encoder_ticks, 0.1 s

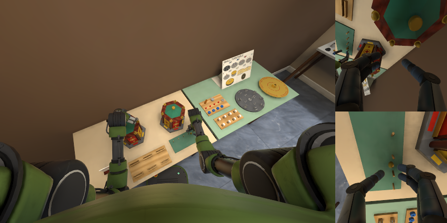R joints -2 7 71 -16 -110 -27, 438 -233 867, 6 3 -100, 89 46 7, 28, tips 0 -23 145, 12 22 147, -12 22 147. L joints 1 -13 126 -17 -70 -122, 479 220 1099, 32 -27 -91, 64 77 0, 46, tips 0 32 146, 12 -31 146, -12 -31 147. Torso joints 834. Base. Head -3 60. Camera 99 -4 1823, 50 -3 -87, -5 -100 0
2029,2123,2851,1871,799,1745,28,0,-23,145,12,22,147,-12,22,147,2062,1897,3487,1858,1249,655,46,0,32,146,12,-31,146,-12,-31,147,834,0,0,2048,2013,2732

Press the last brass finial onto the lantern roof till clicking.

2027,2135,2798,1876,843,1760,19,0,-18,145,12,17,147,-12,17,147,2062,1897,3487,1858,1249,655,46,0,32,146,12,-31,146,-12,-32,146,834,0,0,2048,2013,2732
